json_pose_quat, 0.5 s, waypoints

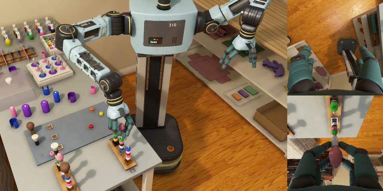R 574 -220 168, 37 19 -91, -43 90 1, 12, tips 19 -14 131, 19 14 131, -19 6 129, -19 -6 128. L 385 277 361, 0 0 -100, 0 -100 0, 112, tips 19 66 131, 19 -66 131, -19 -66 131, -19 66 131. Base. Camera 1333 -246 1076, -73 10 -68, 10 99 4
{"right": {"position": [0.574, -0.220, 0.168], "rotation": [0.207, -0.216, 0.953, 0.052], "gripper": 0.012, "thumb": [0.019, -0.014, 0.131], "index": [0.019, 0.014, 0.131], "middle": [-0.019, 0.006, 0.129], "ring": [-0.019, -0.006, 0.128]}, "left": {"position": [0.385, 0.277, 0.361], "rotation": [0.000, 1.000, 0.001, -0.001], "gripper": 0.112, "thumb": [0.019, 0.066, 0.131], "index": [0.019, -0.066, 0.131], "middle": [-0.019, -0.066, 0.131], "ring": [-0.019, 0.066, 0.131]}, "base": [0.000, 0.000, 0.000]}

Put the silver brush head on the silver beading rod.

{"right": {"position": [0.576, -0.221, 0.151], "rotation": [0.195, -0.214, 0.955, 0.059], "gripper": 0.015, "thumb": [0.019, -0.016, 0.131], "index": [0.019, 0.017, 0.131], "middle": [-0.019, 0.009, 0.129], "ring": [-0.019, -0.009, 0.129]}, "left": {"position": [0.386, 0.277, 0.361]}}
